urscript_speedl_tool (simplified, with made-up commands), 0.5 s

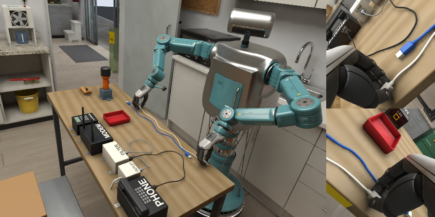R -74 655 1261, -6 99 9, -82 0 -58, 8, tips 15 36 124, 22 59 125, 4 59 125. L 250 655 804, 6 100 -8, 82 0 57, 8, tips 16 -36 123, 22 -60 125, 3 -58 125. Base. Camera 1520, 5 46 89, 99 -10 0

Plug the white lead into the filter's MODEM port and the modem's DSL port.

right: speedl(in_tool([0.001, 0.000, -0.135, -0.06, 0.00, -0.56]), a=5)
right: rq_move(255)
right: set_thumb([0.000, -0.010, 0.004])
right: set_index([-0.002, 0.006, 0.002])
right: set_middle([-0.001, 0.004, 0.000])
left: speedl(in_tool([0.004, 0.000, -0.136, 0.07, 0.00, 0.57]), a=5)
left: rq_move(255)
left: set_thumb([-0.003, 0.015, 0.006])
left: set_index([0.002, -0.009, 0.005])
left: set_middle([0.000, -0.002, 0.000])
set_base([0.000, 0.000, 0.000])
